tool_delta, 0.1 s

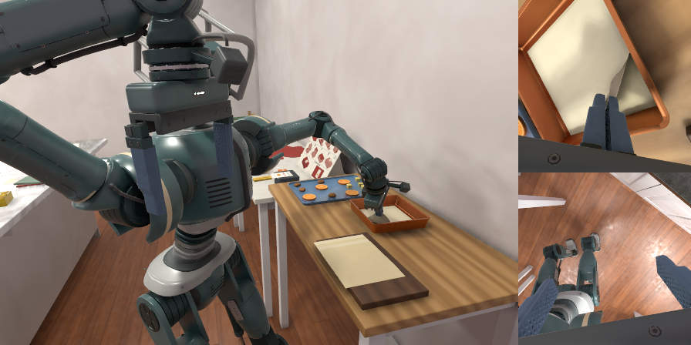R -85 131 342, 0 100 0, -53 0 -85, 110. L 392 501 945, 28 88 37, -55 47 -70, 2. Base. Camera 563, -2 33 94, 100 5 0

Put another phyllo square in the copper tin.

R500500500 L500514507500500500502 B500500500
